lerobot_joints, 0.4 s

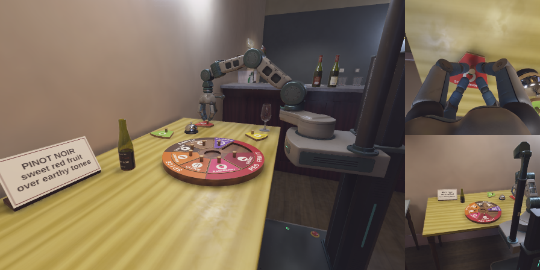R joints 56 -44 44 70 1 66 -57, 627 -242 56, 0 -1 -100, 72 70 0, 27, tips 0 -22 158, 23 0 158, 0 23 158, -24 0 158. Torso joints 577. Base. Camera 273 949 342, 30 -90 -31, -95 -31 0
{"j1.pos": 56.4, "j2.pos": -44.4, "j3.pos": 44.5, "j4.pos": 69.6, "j5.pos": 0.7, "j6.pos": 65.9, "j7.pos": -56.9, "grip.pos": 17, "thumb_x.pos": 0.0, "thumb_y.pos": -22.4, "thumb_z.pos": 157.9, "index_x.pos": 23.4, "index_y.pos": 0.0, "index_z.pos": 157.7, "middle_x.pos": 0.0, "middle_y.pos": 23.4, "middle_z.pos": 157.6, "ring_x.pos": -24.0, "ring_y.pos": 0.0, "ring_z.pos": 157.9, "t1.pos": 577.4, "forward.pos": 0.0, "left.pos": 0.0, "turn_left.pos": 0.0}

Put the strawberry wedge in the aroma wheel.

{"j1.pos": 58.6, "j2.pos": -47.2, "j3.pos": 47.5, "j4.pos": 68.9, "j5.pos": 0.7, "j6.pos": 63.4, "j7.pos": -56.2, "grip.pos": 7, "thumb_x.pos": 0.0, "thumb_y.pos": -13.5, "thumb_z.pos": 157.9, "index_x.pos": 14.9, "index_y.pos": 0.0, "index_z.pos": 157.7, "middle_x.pos": 0.0, "middle_y.pos": 16.0, "middle_z.pos": 157.6, "ring_x.pos": -15.3, "ring_y.pos": 0.0, "ring_z.pos": 157.7, "t1.pos": 577.9, "forward.pos": 0.1, "left.pos": 0.0, "turn_left.pos": 0.0}
